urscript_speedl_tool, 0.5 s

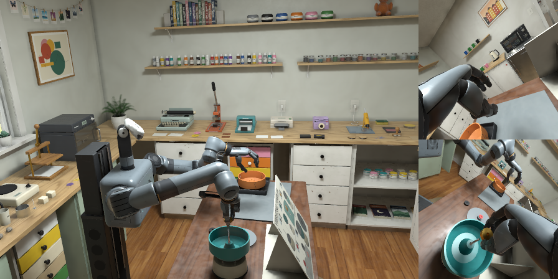R 39 717 1205, 0 100 1, 21 -1 98, 21, tips 16 27 123, 25 65 124, 6 63 124, -14 43 56. L 174 699 1664, 45 89 3, -89 45 -7, 44, tips 16 -17 123, 26 -77 125, 6 -77 125, -15 -77 121. Base. Camera 943, -1 31 95, 100 5 0

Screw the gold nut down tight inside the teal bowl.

speedl(in_tool([-0.002, -0.003, 0.044, 0.00, 0.00, 0.00]), a=5) # right
rq_move(239) # right
set_thumb([0.002, -0.006, 0.004]) # right
set_index([0.000, 0.002, 0.002]) # right
set_middle([0.000, 0.004, 0.002]) # right
set_ring([0.000, 0.000, 0.000]) # right
speedl(in_tool([0.001, 0.000, -0.001, 0.00, 0.00, 0.00]), a=5) # left
rq_move(138) # left
set_thumb([0.000, 0.000, 0.000]) # left
set_index([0.000, 0.000, 0.000]) # left
set_middle([0.000, 0.000, 0.000]) # left
set_ring([0.000, 0.000, 0.000]) # left
set_base([0.000, 0.000, 0.000])
